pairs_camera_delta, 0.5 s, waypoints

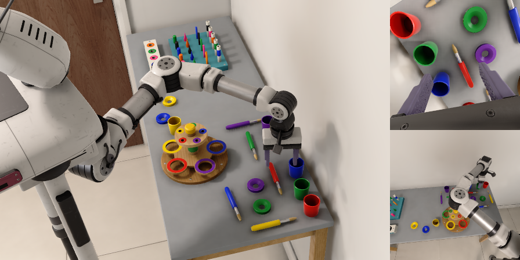R 265 96 1636, 9 74 67, -100 4 9, 72. Base. Camera 1334, -10 -74 -67

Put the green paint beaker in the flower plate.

position x=+69 y=+50 z=+14 rotation rx=-1.2 ry=-9.7 rz=-9.1 | base forward=+0 left=+0 turn_left=+0.0
